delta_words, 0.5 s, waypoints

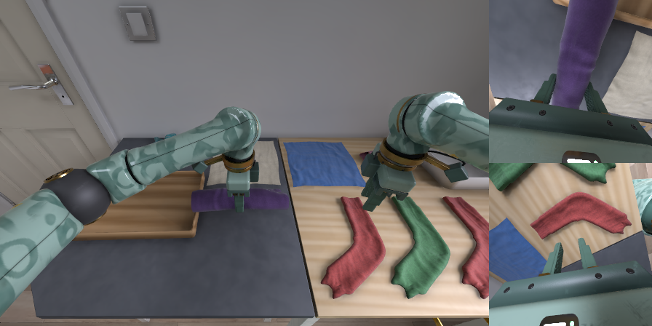R 286 366 281, 0 100 1, -33 1 -94, 30. L -12 410 319, 0 100 0, 0 0 100, 52. Base. Head 0 42. Camera 501, 0 67 74, 100 0 0

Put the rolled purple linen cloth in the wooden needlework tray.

R right 1 up 1 away 1 L right 1 tipaway 0 close 5 B500500500 E496502
